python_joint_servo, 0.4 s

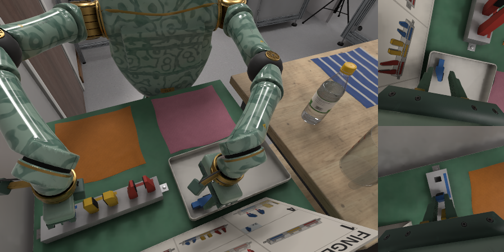R joints 123 30 -121 68 132 -100 144, 641 -306 76, 4 -25 -97, -99 -17 1, 17. L joints 100 5 -81 45 123 -99 -12, 665 22 49, 4 -27 -96, -99 -15 1, 38. Torso joints 221. Base. Camera 835 -77 595, -59 16 -80, 21 98 4
right.servo_j([2.146, 0.521, -2.119, 1.184, 2.297, -1.752, 2.519])
right.gripper.move(0.017)
left.servo_j([1.750, 0.086, -1.413, 0.788, 2.139, -1.727, -0.201])
left.gripper.move(0.038)
torso.move(0.221)
base.move(0.000, 0.000, 0.000)

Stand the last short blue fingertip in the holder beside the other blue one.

right.servo_j([2.120, 0.524, -2.118, 1.186, 2.270, -1.724, 2.514])
right.gripper.move(0.000)
left.servo_j([1.701, 0.047, -1.413, 0.730, 2.083, -1.670, -0.254])
